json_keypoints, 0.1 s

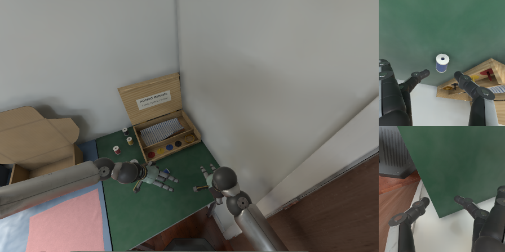R 381 -105 69, 20 3 -98, 95 25 20, 50, tips 0 -35 145, 23 103 129, 0 33 146, -23 102 129. L 468 140 56, 39 -37 -84, 66 75 -2, 50, tips 0 35 145, 23 -101 131, 0 -33 147, -23 -98 133. Base. Head 0 49. Camera 131 1 792, 65 0 -76, 0 -100 0
{"right": {"points": [357.2, -108.7, 186.7, 348.3, -114.1, 62.1, 414.5, -96.4, 76.2], "thumb": [0.0, -34.6, 145.0], "index": [23.0, 102.7, 128.8], "middle": [0.0, 33.1, 146.3], "ring": [-23.0, 102.3, 129.5]}, "left": {"points": [420.6, 184.0, 157.0, 490.6, 166.1, 55.1, 444.9, 113.6, 56.7], "thumb": [0.0, 34.7, 145.3], "index": [23.0, -100.6, 131.0], "middle": [0.0, -32.6, 146.6], "ring": [-23.0, -98.4, 132.9]}, "base": [0.0, 0.0, 0.000], "head": [0.001, 0.856]}

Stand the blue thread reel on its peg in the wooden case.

{"right": {"points": [357.4, -108.6, 186.6, 348.7, -114.1, 62.0, 414.5, -96.5, 76.1], "thumb": [0.0, -34.3, 145.1], "index": [23.0, 102.6, 129.4], "middle": [0.0, 32.7, 146.5], "ring": [-23.0, 102.6, 129.2]}, "left": {"points": [426.3, 184.9, 144.8, 485.1, 156.9, 41.0, 451.7, 119.0, 44.5], "thumb": [0.0, 23.6, 144.8], "index": [23.0, -103.3, 128.4], "middle": [0.0, -21.9, 146.6], "ring": [-23.0, -101.8, 129.6]}, "head": [-0.002, 0.856]}
